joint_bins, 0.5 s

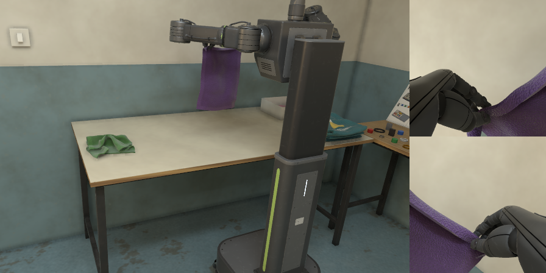R joints 114 33 -124 121 13 -75 116, 592 -93 449, 67 1 -74, 74 1 67, 2, tips 13 47 102, 17 61 106, 3 61 105, -11 55 102, -23 57 92. L joints 91 41 -95 119 9 -78 92, 603 98 459, 67 1 -75, -75 0 -67, 0, tips 13 -30 105, 23 -41 105, 3 -43 106, -11 -38 102, -23 -40 91. Torso joints 871. Base. Camera -1091 985 658, 83 -44 -36, -45 -89 6

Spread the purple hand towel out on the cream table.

128 127 128 128 128 128 128 0 128 128 128 128 128 128 128 128 128 128 128 128 128 128 128 128 129 128 128 128 128 128 0 128 128 128 128 128 128 128 128 128 128 128 128 128 128 128 128 116 71 128
